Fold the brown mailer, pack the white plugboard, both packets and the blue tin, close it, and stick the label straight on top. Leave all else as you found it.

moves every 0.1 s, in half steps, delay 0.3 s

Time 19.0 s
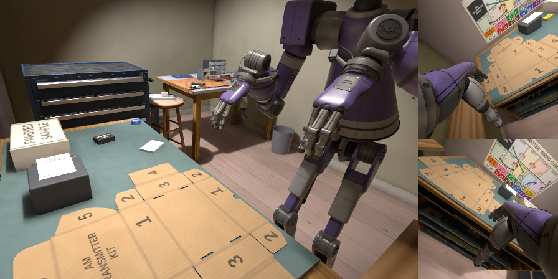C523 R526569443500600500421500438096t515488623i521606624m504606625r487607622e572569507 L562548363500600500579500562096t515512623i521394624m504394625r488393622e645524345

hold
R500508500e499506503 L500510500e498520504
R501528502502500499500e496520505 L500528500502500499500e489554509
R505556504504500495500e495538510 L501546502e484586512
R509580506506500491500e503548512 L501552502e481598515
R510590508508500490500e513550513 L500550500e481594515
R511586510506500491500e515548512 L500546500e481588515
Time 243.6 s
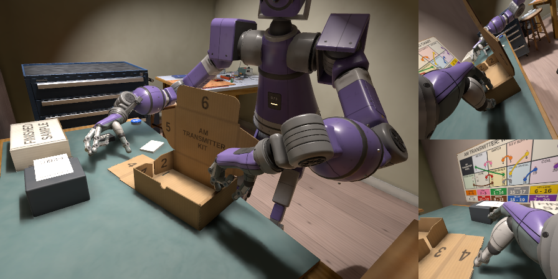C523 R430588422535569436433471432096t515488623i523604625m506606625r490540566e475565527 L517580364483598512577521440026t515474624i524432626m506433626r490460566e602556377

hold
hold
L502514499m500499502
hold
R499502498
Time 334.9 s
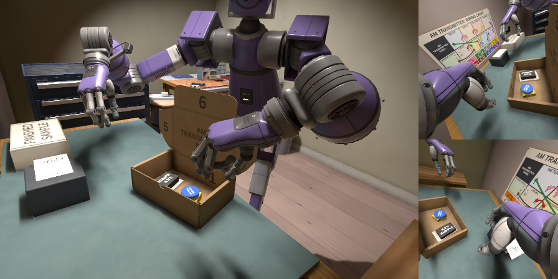C523 R439554404524597494490497401055t515511624i524581625m506582625r490540566e430547495 L507557345483597518598518495025t515473624i524433625m506432625r490460566e583541383

B503516474
B501509485
hold
hold
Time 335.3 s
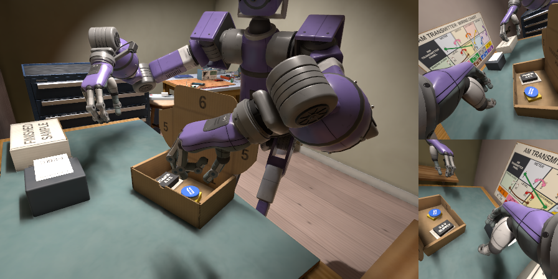C523 R438554410523597492479497402055t515511624i524581625m506582625r490540566e439547501 L498557344485597520597518484025t515473624i524433625m506432625r490460566e578541374

hold
hold
hold
R532500532501514494500t500504500i500497500m500497500 L532498513505480497500t500501500i500499500m500499500
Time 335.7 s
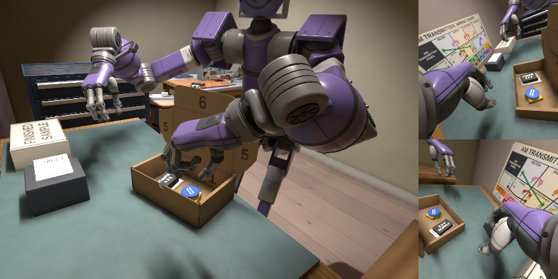C523 R438554411523597492479497402055t515511624i524581625m506582625r490540566e439547502 L497557344486597520597518483025t515473624i524433625m506432625r490460566e578541373

R563500564505528490500t500509500i500491500m500491500 L565496527509460492500
R579498580506536487500t500512500i500488500m500488500 L586494538511450491500
R577498572506538487500t500501500i500499500m500499500 L582492540512450492500
R571506555506540487500t500505499i499498499m500498499r500500499 L579494538513450491500
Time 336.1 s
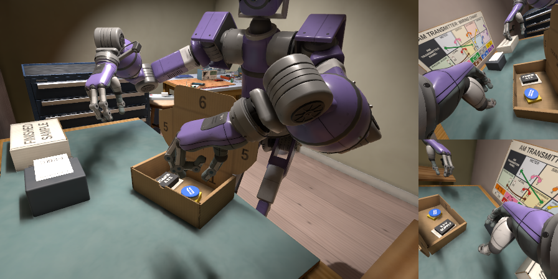C523 R443554417525596491469499405048t515515624i524578625m506578625r490540566e440547509 L503557346486597521599515497027t515474624i524432625m506432625r490460566e587545374

R563508538504540488500t500501500i500497500m500497500r500499500 L578494536514450489500
R539504520502526492500t500503500i500495500r500499500 L579494535512450490500
Rt500503500i500496500m500496500r500500501 L579496535513450491500
R500502500502502499500t500502500i500499500m500499500r500501500 L574496538513452491500
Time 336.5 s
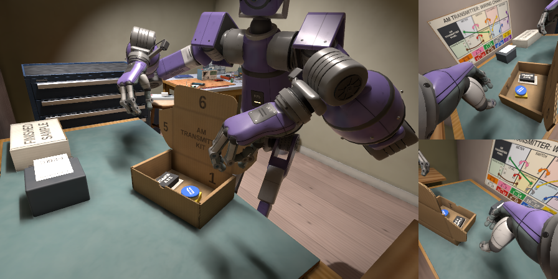C523 R459555428530594485444505417036t515522624i523572625m506572625r490540566e442547519 L521555354484596523594508534027t515474624i524432625m506432625r490460566e609547379

R499502498502500499500t500507499i500497499m500497499r500501498 L566496543513452491500
R500500500t500499500i500501500m501500500r500500499 L545500552513452494500
Rt500503500i500498500m500498500 L528506558512454497500
Rt500499501i500501501m500501501r500500501 L511506540509470499500
